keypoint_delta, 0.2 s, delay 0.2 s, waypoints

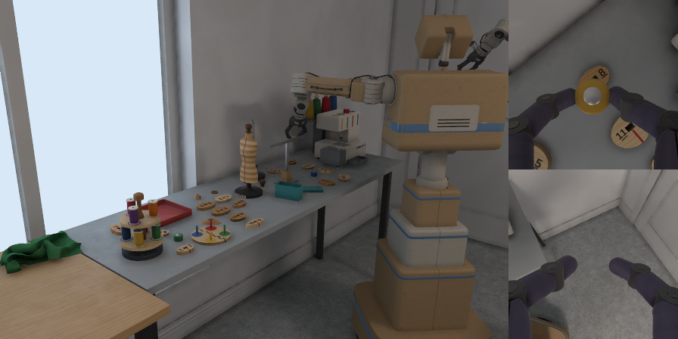R 1043 240 2406, -23 71 67, 95 0 32, 28, tips 0 -23 146, 0 22 147. L 207 565 2379, -11 85 52, 98 0 20, 25, tips 0 20 145, 0 -21 146. Base. Camera 721, 0 30 95, 100 0 0

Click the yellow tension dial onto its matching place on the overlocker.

R500500500497500498505500501t500500501i500500500 L564436516498500494526500506t500479491i500531486 B500500500
